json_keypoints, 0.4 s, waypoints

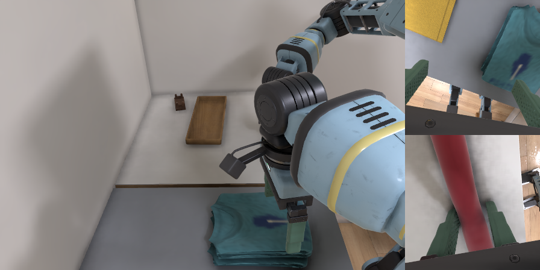R 336 -415 14, 0 1 -100, -98 19 0, 36. L 484 92 229, 0 0 -100, 0 -100 0, 110. Base. Camera 621 466 656, -5 -83 -56, -99 11 -8
{"right": {"points": [336.7, -416.0, 134.0, 363.7, -420.2, 13.8, 309.0, -409.5, 14.1]}, "left": {"points": [483.7, 91.9, 349.1, 483.8, 26.9, 229.1, 483.8, 156.9, 229.0]}, "base": [0.0, 0.0, 0.000]}

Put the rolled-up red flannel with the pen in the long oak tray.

{"right": {"points": [336.5, -415.8, 134.4, 358.7, -419.1, 14.3, 313.7, -410.4, 14.5]}, "left": {"points": [483.7, 91.9, 349.0, 483.8, 26.9, 229.0, 483.7, 156.9, 229.0]}, "base": [0.0, -0.1, 0.000]}
